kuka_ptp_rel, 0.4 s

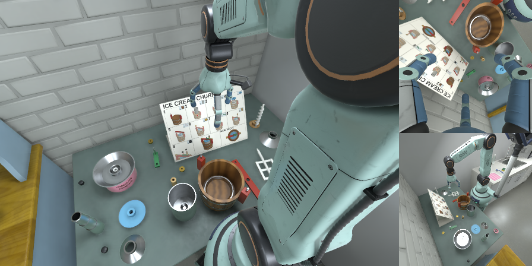R joints 23 -2 114 2 64 -114, 343 -141 410, 0 1 -100, 0 100 1, 119, tips 0 -68 147, 58 34 147, -58 34 147. Torso joints 316. Base. Camera 29 162 804, 50 -40 -77, -62 -79 0

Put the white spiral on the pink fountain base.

PTP_REL {A1 10.84, A2 9.24, A3 -5.71, A4 0.96, A5 -3.07, A6 -11.39}
GRIP(90.5)
SET_thumb({thumb_x 0.0, thumb_y 8.5, thumb_z 0.3})
SET_index({index_x -12.1, index_y -7.2, index_z 0.2})
SET_middle({middle_x 12.1, middle_y -7.2, middle_z 0.2})
